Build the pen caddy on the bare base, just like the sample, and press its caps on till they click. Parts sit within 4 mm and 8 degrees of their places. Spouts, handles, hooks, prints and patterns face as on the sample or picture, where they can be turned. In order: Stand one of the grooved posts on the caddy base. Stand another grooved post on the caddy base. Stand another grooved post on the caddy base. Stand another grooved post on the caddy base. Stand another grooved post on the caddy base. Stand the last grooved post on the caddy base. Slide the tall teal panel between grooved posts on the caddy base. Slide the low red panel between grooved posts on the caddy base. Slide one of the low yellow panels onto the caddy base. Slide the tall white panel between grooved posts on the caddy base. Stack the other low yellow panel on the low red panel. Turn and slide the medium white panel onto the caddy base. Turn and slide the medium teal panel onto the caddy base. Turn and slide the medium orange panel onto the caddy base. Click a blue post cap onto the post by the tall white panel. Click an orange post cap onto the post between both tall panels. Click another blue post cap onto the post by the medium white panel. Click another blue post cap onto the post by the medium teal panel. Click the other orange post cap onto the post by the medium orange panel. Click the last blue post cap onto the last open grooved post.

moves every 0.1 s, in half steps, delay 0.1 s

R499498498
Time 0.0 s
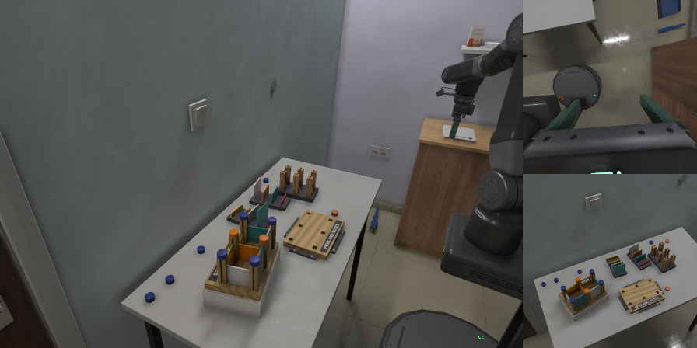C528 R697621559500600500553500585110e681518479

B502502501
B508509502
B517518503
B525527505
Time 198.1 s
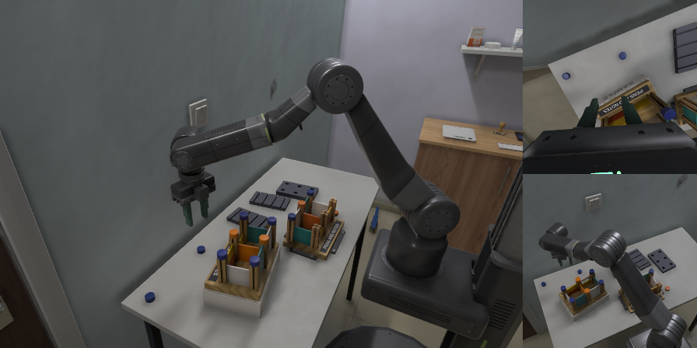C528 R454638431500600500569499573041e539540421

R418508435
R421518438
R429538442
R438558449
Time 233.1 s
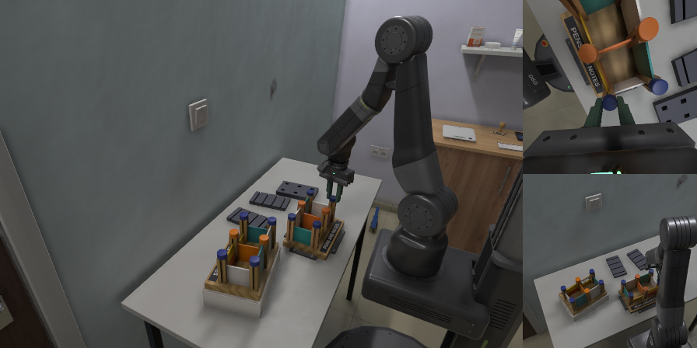C528 R566660495500600500427500569026e584521453

hold
R500504500500500500534
R500500500
hold
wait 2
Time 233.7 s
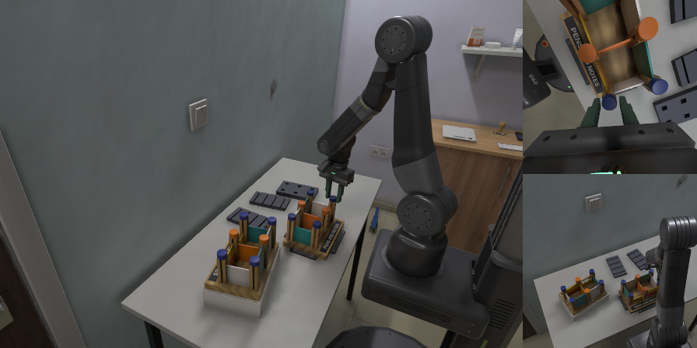C528 R566660495500600500427500569055e584521453

R502496499
R502488499
R501476497
R501456497
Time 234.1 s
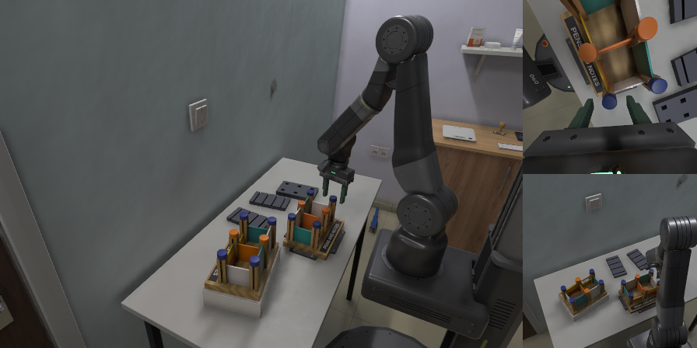C528 R566658495500600500427500569060e586519451

R503438497
R511424494
R518418490
R519428489
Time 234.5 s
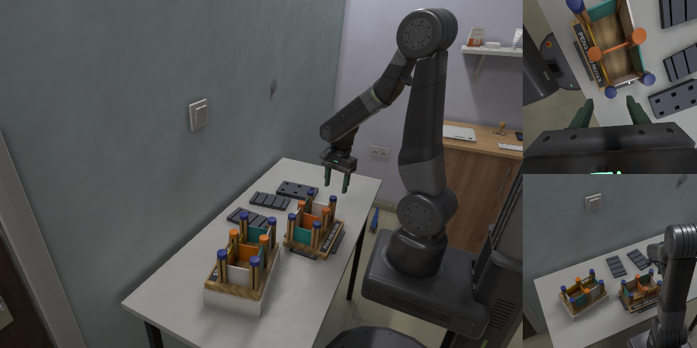C528 R568644494500600500427500569060e598515438

R519446489
R514464493
R509478495
hold
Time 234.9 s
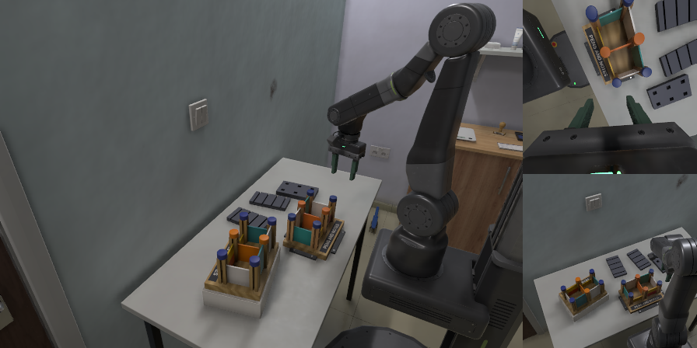C528 R571633492500600500427500569060e606514431

R502498499
R500500500
hold
hold
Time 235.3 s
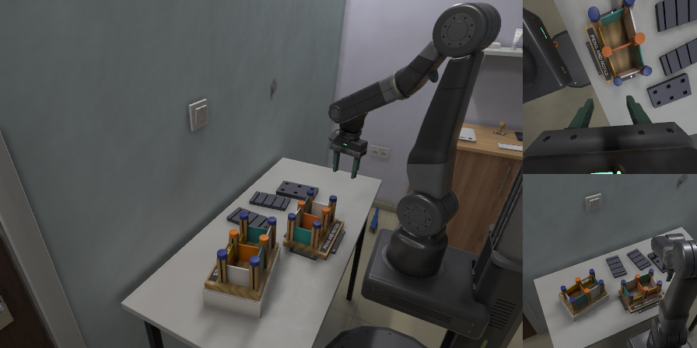C528 R572632492500600500427500569060e606514431

hold
hold
hold
hold
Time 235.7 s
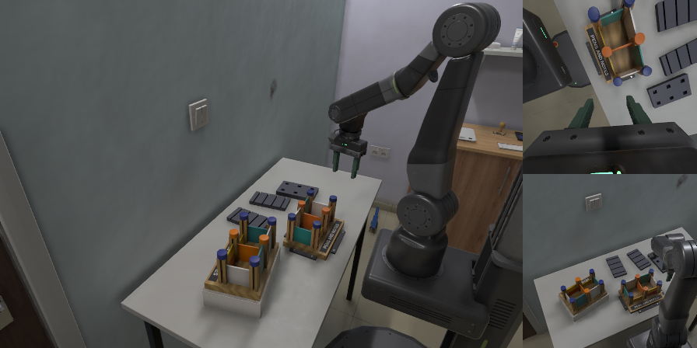C528 R572632492500600500427500569060e606514431

hold
hold
hold
hold
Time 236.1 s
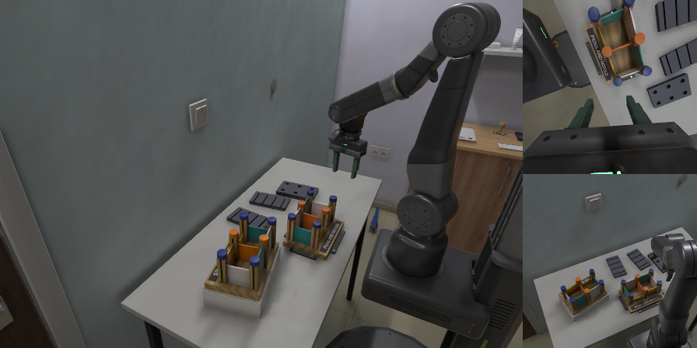C528 R572632492500600500427500569060e606514431

done
